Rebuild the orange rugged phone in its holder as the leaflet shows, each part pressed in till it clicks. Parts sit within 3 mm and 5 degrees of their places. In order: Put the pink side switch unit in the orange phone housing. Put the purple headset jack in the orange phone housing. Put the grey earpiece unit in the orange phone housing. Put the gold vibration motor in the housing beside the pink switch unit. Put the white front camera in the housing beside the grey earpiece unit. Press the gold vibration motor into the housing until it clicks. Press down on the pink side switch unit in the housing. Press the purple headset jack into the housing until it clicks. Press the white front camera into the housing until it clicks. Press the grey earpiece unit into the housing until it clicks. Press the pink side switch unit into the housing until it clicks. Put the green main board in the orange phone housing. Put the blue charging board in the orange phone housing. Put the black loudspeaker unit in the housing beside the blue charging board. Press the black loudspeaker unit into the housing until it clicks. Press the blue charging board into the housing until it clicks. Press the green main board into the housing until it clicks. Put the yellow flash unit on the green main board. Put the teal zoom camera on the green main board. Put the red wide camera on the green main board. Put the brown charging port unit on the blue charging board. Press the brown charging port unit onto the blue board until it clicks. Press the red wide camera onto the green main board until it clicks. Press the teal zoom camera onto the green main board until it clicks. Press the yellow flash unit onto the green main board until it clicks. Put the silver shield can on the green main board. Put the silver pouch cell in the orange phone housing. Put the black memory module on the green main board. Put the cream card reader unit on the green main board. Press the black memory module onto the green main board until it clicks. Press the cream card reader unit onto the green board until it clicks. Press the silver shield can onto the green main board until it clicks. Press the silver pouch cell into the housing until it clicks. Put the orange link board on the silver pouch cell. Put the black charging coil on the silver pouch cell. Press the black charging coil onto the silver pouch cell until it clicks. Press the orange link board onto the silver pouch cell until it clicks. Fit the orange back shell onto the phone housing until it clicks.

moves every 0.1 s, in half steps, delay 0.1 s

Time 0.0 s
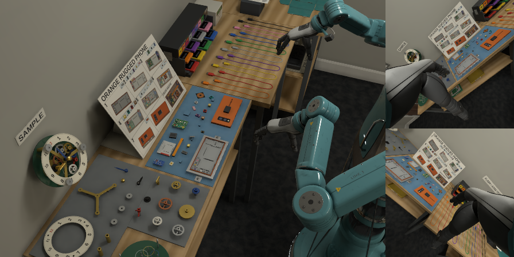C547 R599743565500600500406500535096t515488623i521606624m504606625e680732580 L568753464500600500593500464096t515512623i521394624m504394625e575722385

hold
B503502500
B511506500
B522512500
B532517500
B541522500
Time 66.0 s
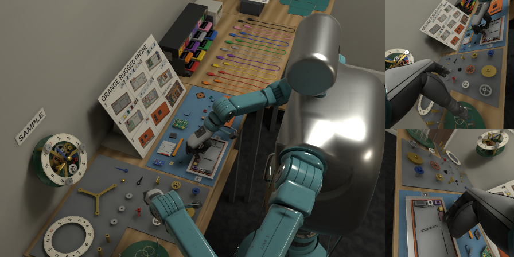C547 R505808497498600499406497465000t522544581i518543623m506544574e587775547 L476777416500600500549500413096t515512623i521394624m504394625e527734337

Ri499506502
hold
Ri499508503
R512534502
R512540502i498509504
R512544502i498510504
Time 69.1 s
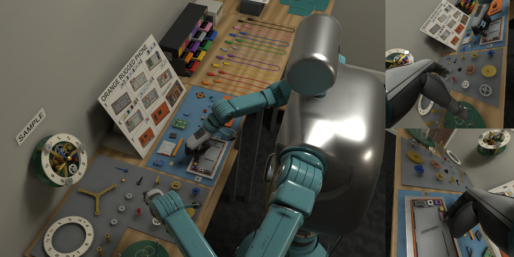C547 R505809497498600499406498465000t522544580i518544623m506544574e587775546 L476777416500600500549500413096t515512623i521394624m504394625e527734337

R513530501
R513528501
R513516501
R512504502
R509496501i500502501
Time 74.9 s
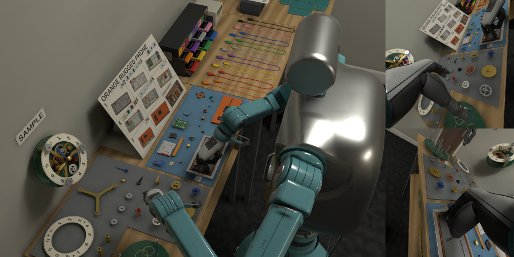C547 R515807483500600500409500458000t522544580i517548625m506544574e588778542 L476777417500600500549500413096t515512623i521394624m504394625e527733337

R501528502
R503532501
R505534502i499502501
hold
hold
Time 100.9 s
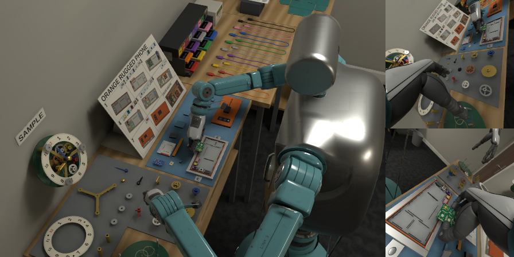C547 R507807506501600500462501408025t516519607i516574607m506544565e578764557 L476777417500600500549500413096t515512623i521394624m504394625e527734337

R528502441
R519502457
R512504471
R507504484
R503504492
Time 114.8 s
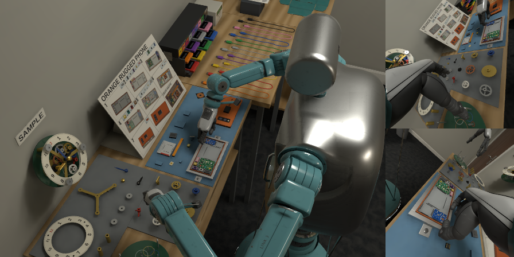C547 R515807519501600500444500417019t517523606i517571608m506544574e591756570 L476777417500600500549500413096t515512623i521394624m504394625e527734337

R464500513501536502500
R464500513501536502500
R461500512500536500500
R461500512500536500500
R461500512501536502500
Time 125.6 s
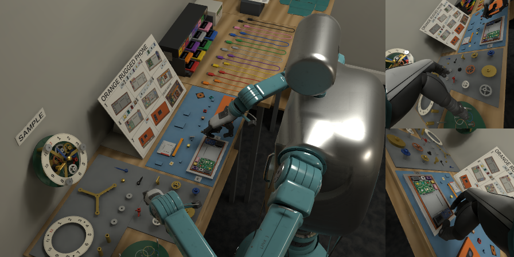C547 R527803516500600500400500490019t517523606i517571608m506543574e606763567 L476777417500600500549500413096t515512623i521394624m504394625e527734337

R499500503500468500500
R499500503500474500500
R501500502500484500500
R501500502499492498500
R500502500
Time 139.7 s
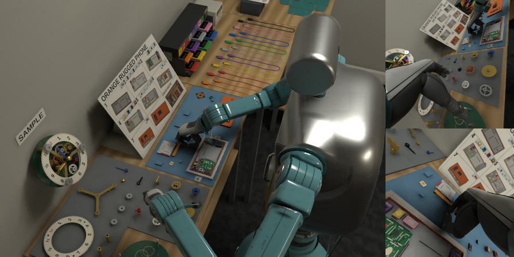C547 R498814515501600500407501538000t517536606i518558608m506543574e583775544 L476777417500600500549500413096t515512623i521394624m504394625e527734337

Rt500498499i500499499
Rt501500498i501498498m500500498
Rt501502498m500500497
Ri500497499m500500497
Rt500503499i500497499m500500497
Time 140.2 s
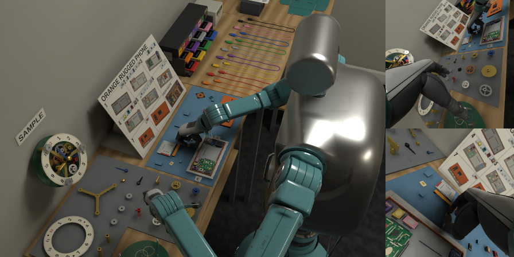C547 R498814515501600500407501538000t518535606i519556607m506543572e583775544 L476777417500600500549500413096t515512623i521394624m504394625e527734337

Rm500500497
Ri501496499m500500497
Rm500500497
Rm500500497
R500494500
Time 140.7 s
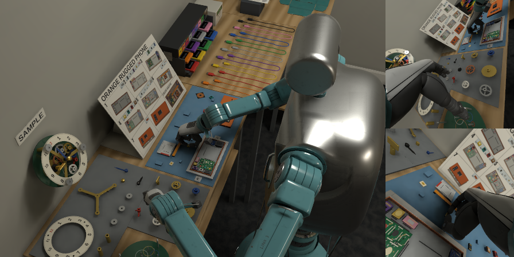C547 R498814515500600500407501538000t518535606i519556608m506543567e583775544 L476777417500600500549500413096t515512623i521394624m504394625e527734337

R501488497t500504499i500497498m500501498
R507480491
R515474479
R526474459500502500500
R537478444e500510478
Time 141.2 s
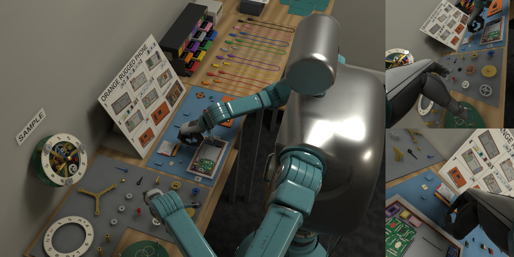C547 R501809511500600500407500538000t517535607i519556608m506544565e583776542 L476777417500600500549500413096t515512623i521394624m504394625e527734337

R547486429500502500500e502514469
R553494418500502500500e507520458
R552500420e508520456
R542500435
R532500452499502498500
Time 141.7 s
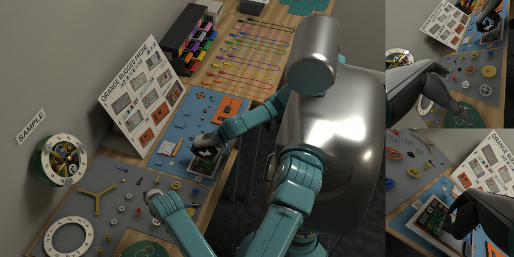C547 R513807493500600500408500539000t517535607i519556608m506544565e584780535 L476777416500600500549500413096t515512623i521394624m504394625e527734337

R521502467
R513504479
R508504488
hold
hold
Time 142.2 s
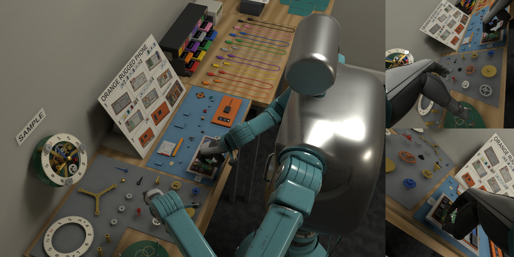C547 R517807486501600499408501540000t517535607i519556608m506544565e585782529 L476777417500600500549500413096t515512623i521394624m504394625e527734337

hold
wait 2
R498510501501498502500
R498518501
R500520500503498501500
R500516500
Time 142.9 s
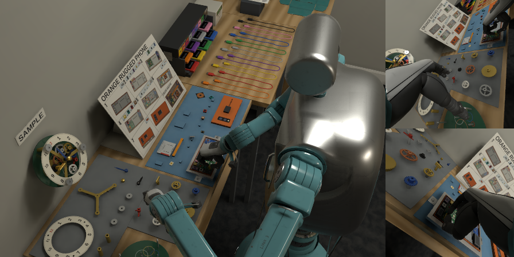C547 R517810486500600500408500539000t517535607i519556608m506544565e586782529 L476777417500600500549500413096t515512623i521394624m504394625e527734337

R500510500
R500506500
hold
hold
Rt501503498
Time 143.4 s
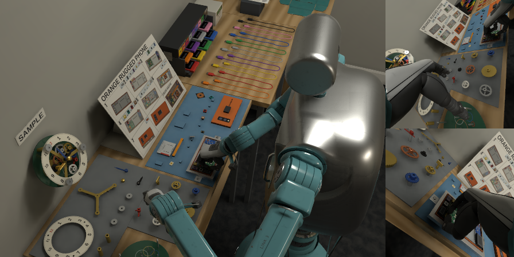C547 R517812486500600501408499539000t517535607i519556608m506544565e587782530 L476777417500600500549500413096t515512623i521394624m504394625e527734337

Rt500501500i500499500
Rt500499500i500501500
Rt500498500i500502500
Rt500497500i500503500
Rt500497500i499505500m500500502
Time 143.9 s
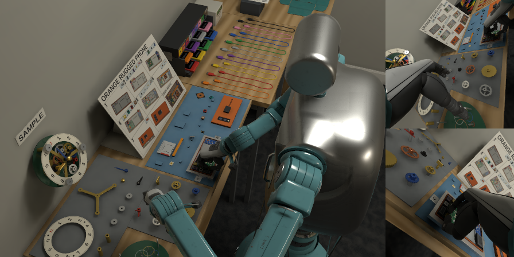C547 R517812486500600501408500539002t517534607i519557608m506544565e587782530 L476777417500600500549500413096t515512623i521394624m504394625e527734337

Rt500499500m500500506
Rm500500506
Rm500500503
Rm500500502
Rm500500502
Rm500500502
Rm500500502
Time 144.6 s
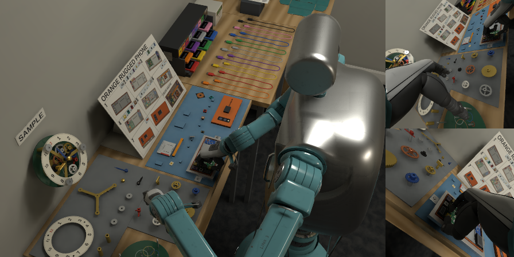C547 R517812486500600501408499539006t517532607i518562608m506544572e587782530 L476777417500600500549500413096t515512623i521394624m504394625e527734337

Rt500498500i500502500m500500502
R500494500
R501486502
R501478513500494500500
R501476528500486500500
R502484547500478500500
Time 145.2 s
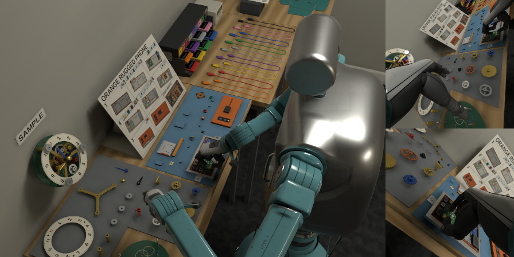C547 R517808488500600501407499536008t517530606i518564608m506544574e586782531 L476777416500600500549500413096t515512623i521394624m504394625e527734337

R502494564500474500500e523474581
R504498583500472500500
R505500595499472498500
R507500601499472498500
R507500601500472500500
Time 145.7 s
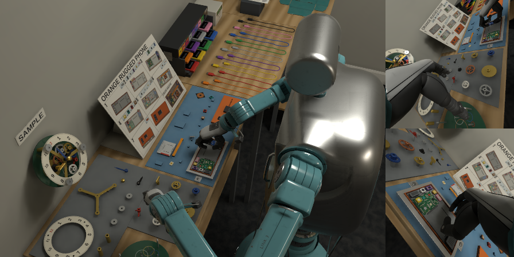C547 R518807511500600501400500509008t517530606i518564608m506544574e597771557 L476777417500600500549500413096t515512623i521394624m504394625e527734337

R507500601500472500500
R505500602500472500500
R505500602500472500500e538420566
R506500599498472501500
R506500599498472501500
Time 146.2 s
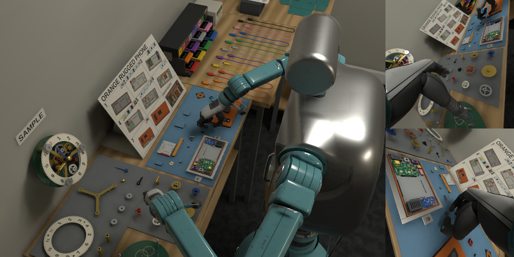C547 R520807538500600501402500482008t517530606i518564608m506544574e608751576 L476777417500600500549500413096t515512623i521394624m504394625e527734337

R507500601499472498500
R507500601499472498500
R504500600500470500500
R506500599500470500500
R505500597500472500500
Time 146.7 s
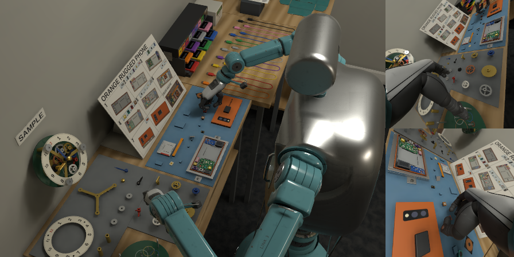C547 R522807566500600500410500457008t517530606i518564608m506544574e611739582 L476777417500600500549500413096t515512623i521394624m504394625e527734337

R505500585500472500500
R504500568500470500500
R503498549501474502500
R502500532500480500500
R502500521502486499500
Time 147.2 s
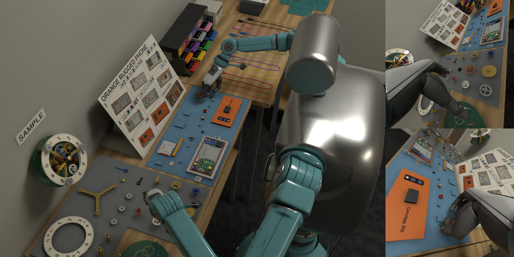C547 R523807583500600500422499438008t517530606i518564608m506544574e606741581 L476777417500600500549500413096t515512623i521394624m504394625e527734337

R501500513
R500500506
R499500503500500500500
R500500500
hold
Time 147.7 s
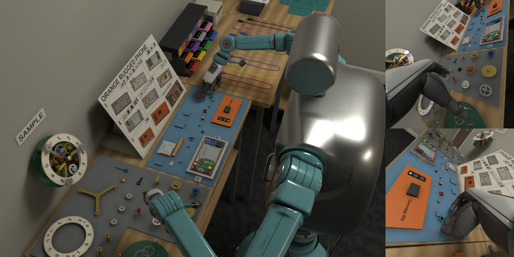C547 R523807584500600500424500435008t517530606i518564608m506544574e604741581 L475777417500600500549500413096t515512623i521394624m504394625e527734337

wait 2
R497512499
R497526499499500498500
R497532499
R500528500
R500524500
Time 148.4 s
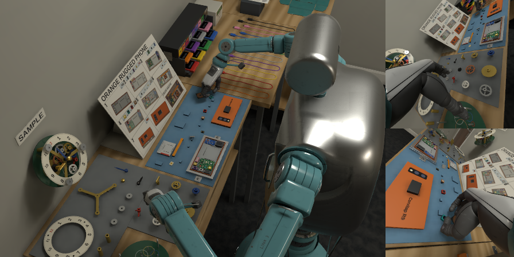C547 R522812584500600500424500435008t517530606i518564608m506544574e602744579 L475777417500600500549500413096t515512623i521394624m504394625e527734337

R500518500
R500512500
R500508500
R500504500
hold
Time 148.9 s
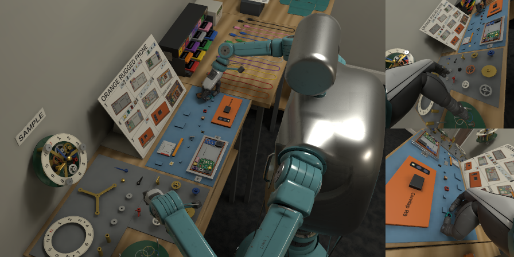C547 R523815584500600500424500435008t517530606i518564608m506544574e601746579 L476777417500600500549500413096t515512623i521394624m504394625e527734337

hold
Rt500505500i500494500
hold
Ri501494500
Rt500498500i500499499
Rt501500498i501497497m500500499
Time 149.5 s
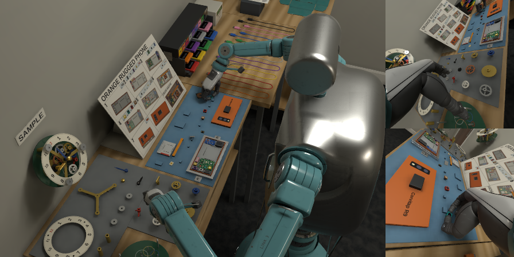C547 R523815584500600500424500435003t517533607i518559609m506544574e601746578 L476777417500600500549500413096t515512623i521394624m504394625e527734337

Rt501502498i501497497m500500497
Ri501497499
Rt500503499m500500497
Ri500496499m500500497
Rt500503499m500500497
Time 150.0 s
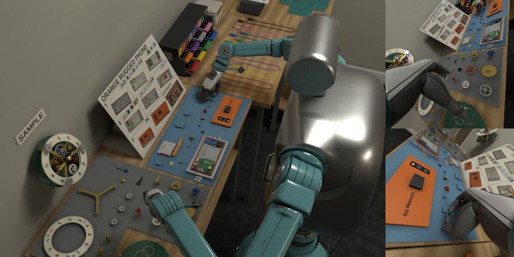C547 R523815584500600500424500435003t518533606i519558608m506544570e601746578 L476777417500600500549500413096t515512623i521394624m504394625e527734337

Rm500500497
R500496500
R500490500m500500497
R499482492500498500500
R498476479500494500500
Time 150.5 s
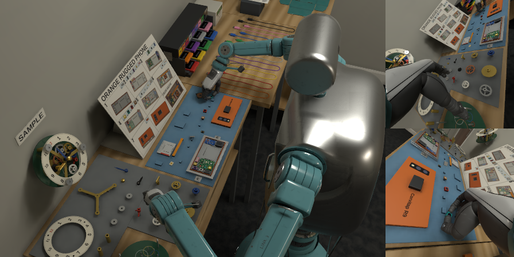C547 R522813584500600500424500435003t518533606i518558608m506544565e602745579 L476777417500600500549500413096t515512623i521394624m504394625e527734337

R497472460500492500500
R495468440500490500500
R494474416500488500500
R491486400500486500500
R489496390498486501500e490506496
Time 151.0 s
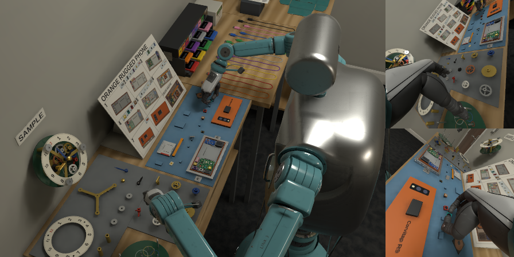C547 R521807565500600501431501427003t518533606i518558608m506544565e604743580 L476777417500600500549500413096t515512623i521394624m504394625e527734337

R489498388498488501500e482510494
R489500388500488500500e477516490
R489500388500486500500
R489498388498486501500
R489500388497488499500
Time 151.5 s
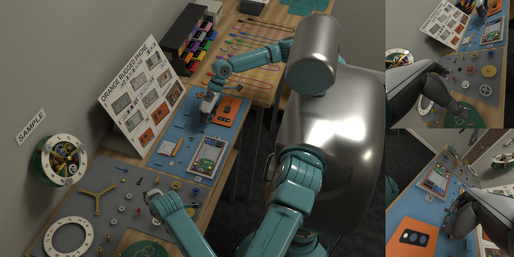C547 R518807538500600501440501420003t518533606i518558608m506544565e599746578 L476777417500600500549500413096t515512623i521394624m504394625e527734337

R489500388500488500500
R489500388500488500500
R489500390500488500500
R489500390500486500500
R490500396498486501500
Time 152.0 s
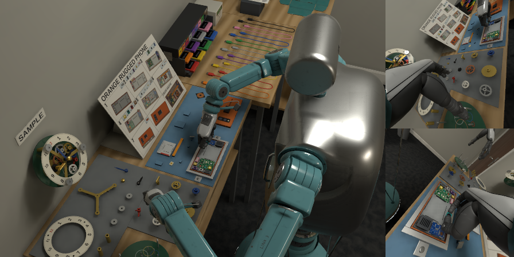C547 R515807508501600501449501414003t518533606i518558608m506544565e586755569 L476777417500600500549500413096t515512623i521394624m504394625e527734337

R492500412498488501500
R494500433500488500500
R495502452500490500500
R496502469500492500500
R499504483t500504498i501496498
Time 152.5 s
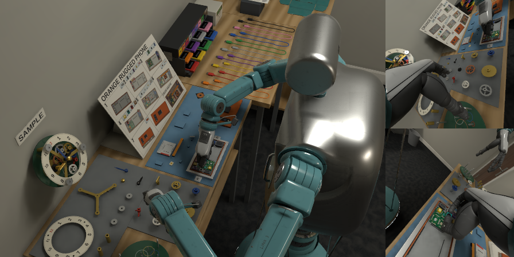C547 R513807489500600500459501409003t518533606i518558608m506544565e575760559 L475777417500600500549500413096t515512623i521394624m504394625e527734337

R501502491
R500502496498500501500
hold
hold
hold
hold
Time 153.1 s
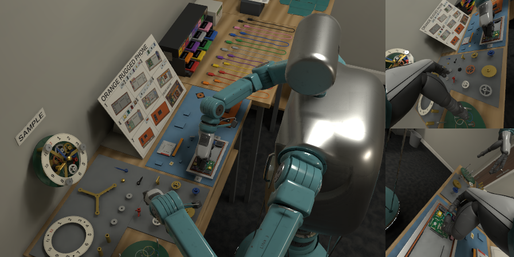C547 R513808487500600500460500408003t518533606i519558608m506544565e573761557 L476777417500600500549500413096t515512623i521394624m504394625e527734337

R500508500
R500516500500498500500
R500516500
R500512500
R500510500
hold
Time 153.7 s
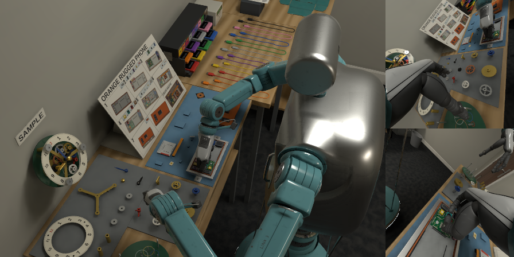C547 R513811487500600500461500408003t518533606i519558608m506544565e574762556 L476777417500600500549500413096t515512623i521394624m504394625e527734337

R500502500
hold
hold
Rt500502499i500498499
Rt501500500i500499500
Rt500499500i500501500
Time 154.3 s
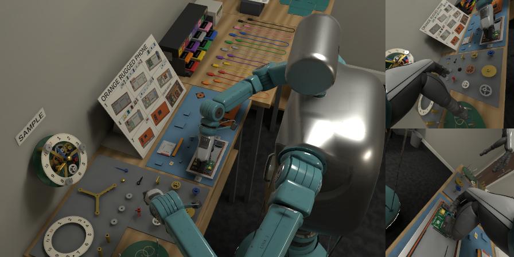C547 R513811487500600500461500408003t518533606i519558608m506544565e574762556 L476777417500600500549500413096t515512623i521394624m504394625e527734337

Rt500498500i500502500
Rt500497501i500503500
Rt500496500i500505500m500500501
Rt499499500i499504500m500499505
Rm500500506
